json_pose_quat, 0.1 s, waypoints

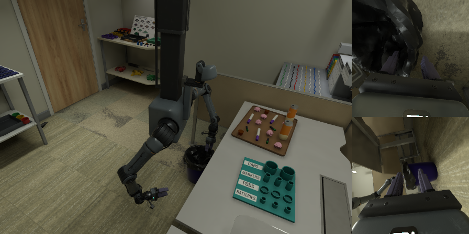R 32 -145 232, 78 62 -10, -8 -6 -100, 41. L 256 392 273, -1 -33 -94, 42 85 -31, 60. Base. Camera 349 -1094 1581, -23 80 -56, 95 30 4
{"right": {"position": [0.032, -0.145, 0.232], "rotation": [0.605, -0.667, 0.323, -0.290], "gripper": 0.041}, "left": {"position": [0.256, 0.392, 0.273], "rotation": [0.032, 0.213, 0.962, -0.166], "gripper": 0.060}, "base": [0.000, 0.000, 0.000]}

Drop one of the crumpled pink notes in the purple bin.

{"right": {"position": [0.032, -0.144, 0.232], "rotation": [0.606, -0.668, 0.319, -0.289]}, "left": {"position": [0.255, 0.398, 0.338], "rotation": [0.029, 0.211, 0.961, -0.176]}, "base": [-0.001, -0.001, 0.000]}
